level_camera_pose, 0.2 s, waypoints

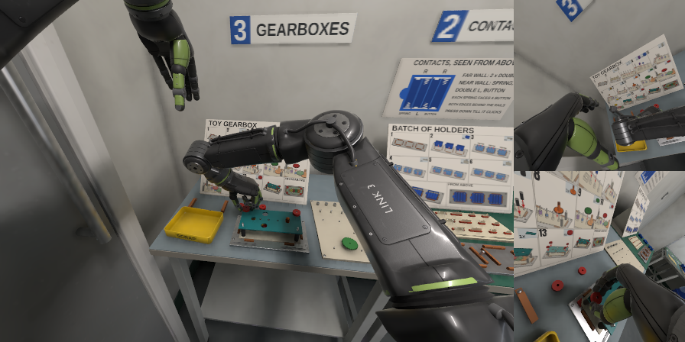R -35 384 447, 3 100 -1, 95 -3 32, 17, tips 16 31 124, 24 63 125, 6 64 125, -10 40 64, -21 39 58. L -137 57 389, 0 100 -1, 10 -1 -100, 96, tips 15 12 123, 21 -106 124, 4 -106 125, -13 -107 122, -28 -104 102. Base. Camera 445, 0 50 87, 100 0 0
R491596362503600499595497532017t500500500i500500500m500500500r500500500l500500500 L466514347500600499510499400096t500500500i500500500m500500500r500500500l500500500 B500500500

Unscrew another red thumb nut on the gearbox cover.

R492596362503600500573498568002t499511497i499494498m500494498r500500497l501500498
